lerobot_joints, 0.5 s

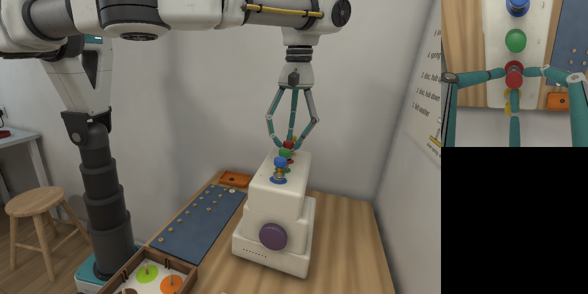R joints 95 19 -95 56 -84 89 75, 666 -62 285, 0 0 -100, -79 62 0, 32, tips 0 -23 199, 20 11 199, -20 12 200. Torso joints 421. Base. Camera 615 -671 500, -20 91 -36, 98 22 1
{"j1.pos": 95.4, "j2.pos": 19.2, "j3.pos": -95.3, "j4.pos": 56.0, "j5.pos": -84.4, "j6.pos": 89.5, "j7.pos": 74.8, "grip.pos": 19, "thumb_x.pos": 0.0, "thumb_y.pos": -22.6, "thumb_z.pos": 199.4, "index_x.pos": 19.6, "index_y.pos": 10.6, "index_z.pos": 199.0, "middle_x.pos": -19.7, "middle_y.pos": 11.9, "middle_z.pos": 199.8, "t1.pos": 420.6, "forward.pos": 0.0, "left.pos": 0.0, "turn_left.pos": 0.0}

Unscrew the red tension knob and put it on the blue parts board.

{"j1.pos": 96.8, "j2.pos": 19.1, "j3.pos": -98.5, "j4.pos": 55.9, "j5.pos": -81.6, "j6.pos": 87.9, "j7.pos": 143.3, "grip.pos": 13, "thumb_x.pos": 0.0, "thumb_y.pos": -17.6, "thumb_z.pos": 199.4, "index_x.pos": 15.6, "index_y.pos": 9.6, "index_z.pos": 199.0, "middle_x.pos": -15.7, "middle_y.pos": 9.4, "middle_z.pos": 198.8, "t1.pos": 420.8, "forward.pos": 0.0, "left.pos": 0.0, "turn_left.pos": 0.0}
